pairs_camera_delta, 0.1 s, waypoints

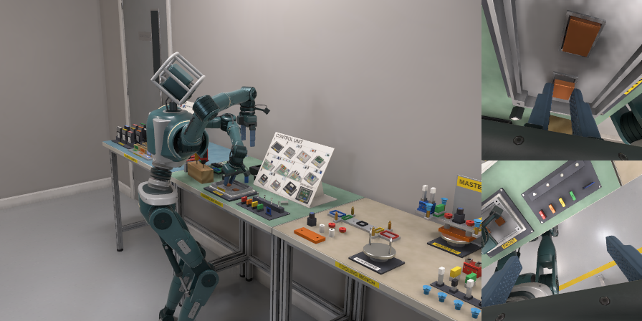R 31 -88 2256, 0 96 28, 32 27 -91, 110. L -64 113 2600, -28 74 61, -80 17 -57, 23. Base. Camera 880, 0 -96 -28

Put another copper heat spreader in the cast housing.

L: position x=+0 y=+4 z=+2 rotation rx=+0.0 ry=+0.0 rz=-0.5 grip=-10 | base forward=+0 left=+0 turn_left=+0.0
